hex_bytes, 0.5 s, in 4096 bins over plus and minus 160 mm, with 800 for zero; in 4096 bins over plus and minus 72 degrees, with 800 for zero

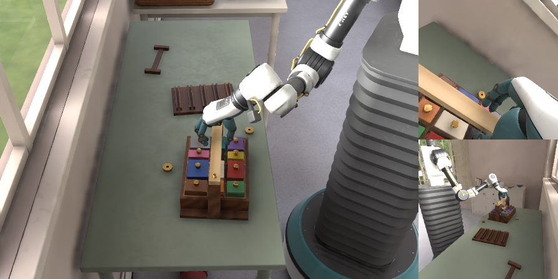R 19 868 884, -3 100 1, -100 -3 5, 41, tips 15 18 124, 24 74 126, 6 74 126, -10 42 57, -22 41 52. Base. Camera 1030, 0 70 71, 100 0 0

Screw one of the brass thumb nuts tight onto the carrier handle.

8008008008008008008F07FF8228008008008008007F37F980280A85780A7F6822800800800
